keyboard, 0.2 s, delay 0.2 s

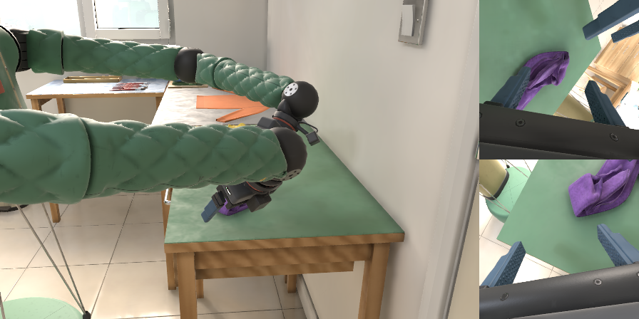R -21 384 748, -42 74 52, 78 0 63, 100. L 32 362 877, -53 73 -43, -56 -68 -46, 76. Base. Camera 1220, 0 35 94, 100 0 0

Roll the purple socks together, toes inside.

R> d2 r1 w2 q1 L> a14 r5 i5 q3 l5 z14
